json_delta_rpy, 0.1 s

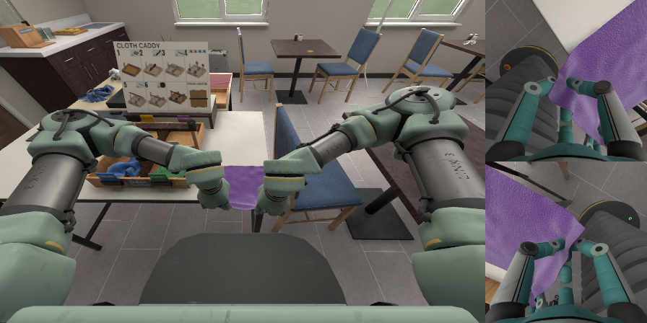R 345 -84 41, 17 -1 -99, -98 9 -17, 0, tips 0 -9 144, 5 4 143, -5 3 142. L 364 79 38, 16 -1 -99, 98 -9 16, 0, tips 0 9 144, 5 -4 143, -6 -4 143. Base. Head 0 48. Camera 105 0 537, 67 0 -75, 0 -100 0

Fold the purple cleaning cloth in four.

{"right": {"position": {"x": -2.1, "y": 0.0, "z": 0.9}, "rotation": {"roll": 0.1, "pitch": 0.5, "yaw": -0.3}, "grip": 0.05}, "left": {"position": {"x": -1.2, "y": 0.3, "z": 0.6}, "rotation": {"roll": -0.1, "pitch": 0.4, "yaw": -0.2}, "grip": 0.06}}
